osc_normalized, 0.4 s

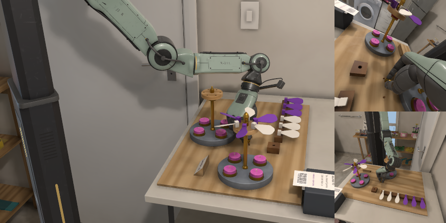R 527 -265 883, 6 -5 -100, -94 -34 -4, 0, tips 19 42 149, 22 68 150, 8 52 78, -13 50 70. Base. Camera -269 -1365 1622, 38 83 -42, 90 -44 -6

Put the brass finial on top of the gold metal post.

[0.003, 0.001, 0.083, 0.000, 0.000, 0.000, 1.00, 0.006, -0.001, -0.005, 0.000, 0.000, 0.000, 0.000, 0.007, -0.006, 0.000, 0.017, -0.013, 0.000, 0.000, 0.000]
